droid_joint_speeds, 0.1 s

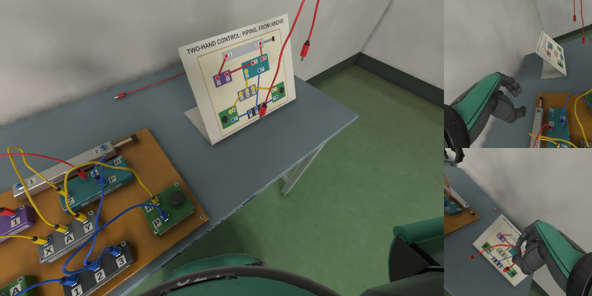R joints 107 70 -65 103 107 -78 -2, 474 -244 1238, 9 11 -99, 75 64 14, 0, tips 18 39 107, 19 52 108, 7 45 63, -10 43 56, -22 42 51. L joints 93 99 -71 118 120 -56 -15, 427 314 1134, 12 -28 -95, -82 51 -26, 31, tips 15 -24 124, 23 -70 125, 6 -70 125, -10 -40 66, -21 -39 60. Torso joints 273. Base. Head -11 49. Camera 116 -16 1317, 57 -13 -81, -20 -98 2

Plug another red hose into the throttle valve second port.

[0.40, -0.47, -0.14, -0.27, 0.06, 0.04, 0.26, 1.00, 0.000, 0.000, 0.000, 0.000, 0.000, 0.000, 0.000, 0.000, 0.000, 0.000, 0.000, 0.000, 0.000, 0.000, 0.000, -0.01, 0.00, -0.01, 0.00, -0.01, 0.01, 0.00, 0.68, 0.000, 0.000, 0.000, 0.000, 0.000, 0.000, 0.000, 0.000, 0.000, 0.000, 0.000, 0.000, 0.000, 0.000, 0.000, 0.005, 0.000, 0.000, 0.00, 0.00, 0.00]
